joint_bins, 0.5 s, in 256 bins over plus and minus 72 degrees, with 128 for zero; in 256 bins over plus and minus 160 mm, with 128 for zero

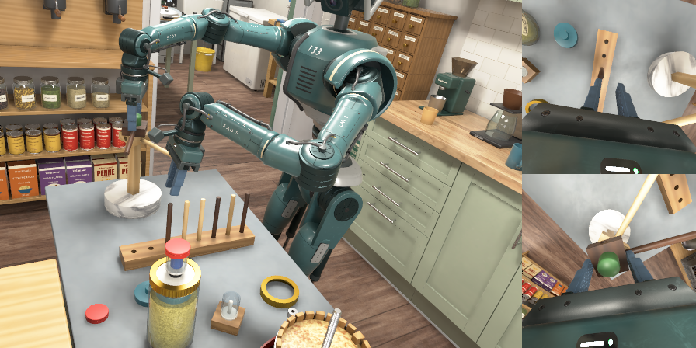R joints 99 -6 -110 41 -68 84 57, 581 13 1063, -2 0 -100, 23 97 -1, 60. L joints 61 48 -64 102 63 -91 -122, 501 239 992, 20 2 -98, 17 -99 1, 27. Torso joints 484. Base. Camera 637 1122 1518, -33 -82 -46, -94 29 16

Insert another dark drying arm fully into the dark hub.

128 128 128 128 128 128 128 114 130 123 129 108 141 119 118 62 128 128 128 128
